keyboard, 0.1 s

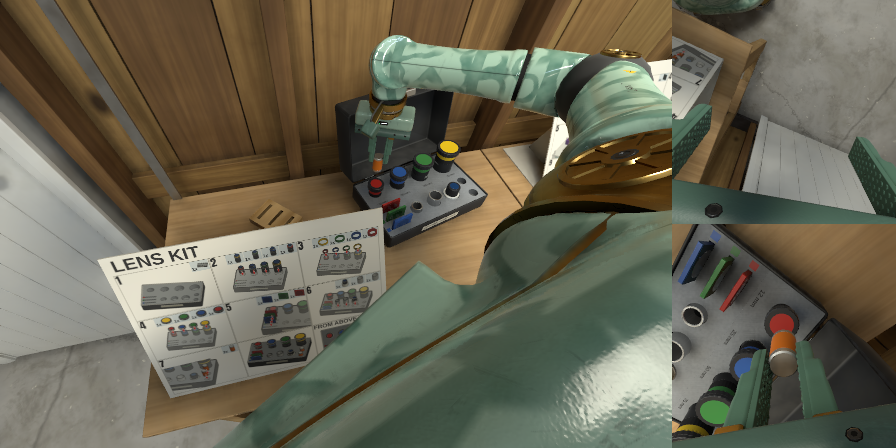R 97 471 517, 0 100 1, -97 0 22, 21. L -414 317 -13, 0 100 -1, -91 0 -42, 110. Base. Head -42 55. Camera 1444, 0 82 57, 100 0 0

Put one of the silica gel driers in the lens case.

R> d27 r2 w4 x21
